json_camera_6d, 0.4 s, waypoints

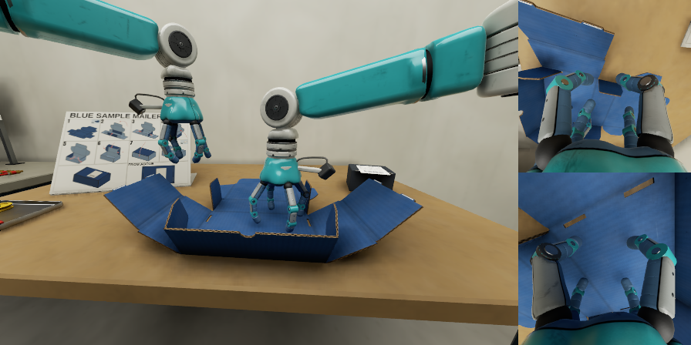R 44 91 373, 0 97 24, -96 7 -27, 83, tips 0 -49 123, 48 0 123, 0 48 123, -48 0 123. L -169 -39 406, -1 95 31, -83 -18 52, 46, tips 0 30 124, 30 0 123, 0 -30 123, -60 0 129. Base. Head 0 14. Camera 206, 0 -97 -25
{"right": {"position": [0.044, 0.091, 0.373], "rotation": [0.282, 0.233, -0.931, -0.959, 0.066, -0.274], "gripper": 0.083, "thumb": [0.000, -0.049, 0.123], "index": [0.048, 0.000, 0.123], "middle": [0.000, 0.048, 0.123], "ring": [-0.048, 0.000, 0.123]}, "left": {"position": [-0.169, -0.039, 0.406], "rotation": [-0.553, 0.249, -0.795, -0.833, -0.181, 0.523], "gripper": 0.046, "thumb": [0.000, 0.030, 0.124], "index": [0.030, 0.000, 0.123], "middle": [0.000, -0.030, 0.123], "ring": [-0.060, 0.000, 0.129]}, "base": [0.000, 0.000, 0.000], "head": [0.001, 0.249]}

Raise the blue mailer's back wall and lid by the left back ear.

{"right": {"position": [0.035, 0.089, 0.359], "rotation": [0.540, 0.202, -0.817, -0.841, 0.131, -0.524], "gripper": 0.084, "thumb": [0.000, -0.049, 0.123], "index": [0.048, 0.000, 0.123], "middle": [0.000, 0.048, 0.123], "ring": [-0.048, 0.000, 0.123]}, "left": {"position": [-0.126, -0.035, 0.442], "rotation": [-0.752, 0.226, -0.619, -0.659, -0.258, 0.707], "gripper": 0.046, "thumb": [0.000, 0.031, 0.123], "index": [0.030, 0.000, 0.123], "middle": [0.000, -0.030, 0.123], "ring": [-0.065, 0.000, 0.127]}, "base": [0.000, 0.000, 0.000], "head": [0.002, 0.249]}
